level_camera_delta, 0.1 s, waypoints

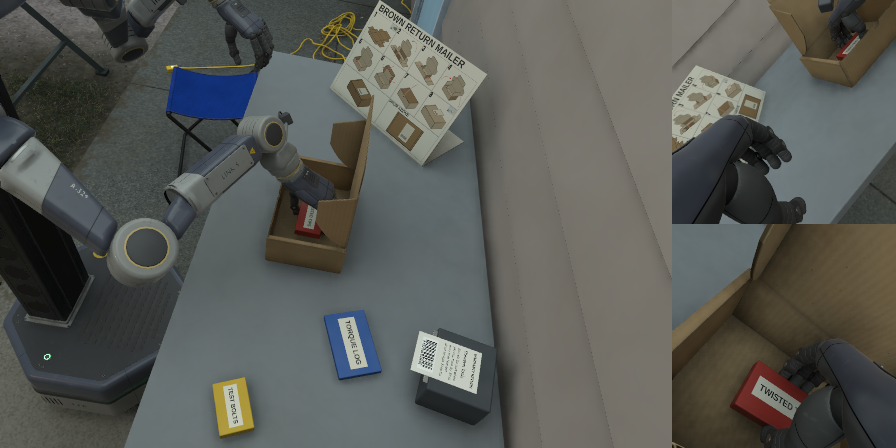R 70 818 682, 0 100 0, 99 0 -12, 50, tips 15 16 124, 21 81 126, 4 81 125, -12 81 122, -27 78 109. L -105 702 1029, 13 99 -6, -89 14 44, 40, tips 15 -19 124, 21 -74 126, 4 -75 125, -12 -75 122, -28 -77 109. Base. Camera 1663, 12 77 62, 99 -15 0

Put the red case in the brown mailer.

R500505501500500500486t500517497i500490499m500495499r500497499l500500500 L500500500500500500500t500500501i500500500m500500500r500500500l500500500 B500500500
